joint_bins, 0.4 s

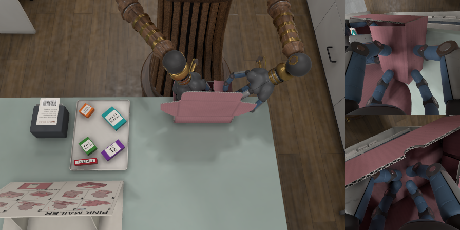R joints -76 -16 44 104 27 -73 6, 473 -8 861, 14 40 -91, 88 37 30, 19, tips 0 -15 173, 23 0 178, 0 23 178, -17 1 175. L joints -27 -11 30 107 47 -93 -47, 479 119 928, 7 -66 -75, -65 54 -54, 66, tips 0 43 179, 43 -1 179, 0 -43 179, -43 0 179. Torso joints 599. Base. Camera 1035 -171 2040, -40 4 -92, 2 100 4

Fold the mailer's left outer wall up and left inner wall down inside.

128 128 128 128 128 128 128 34 128 129 128 127 128 128 128 127 128 128 128 128 114 126 110 135 74 140 156 77 128 128 128 126 128 128 127 129 128 129 128 128 128 128 128 128
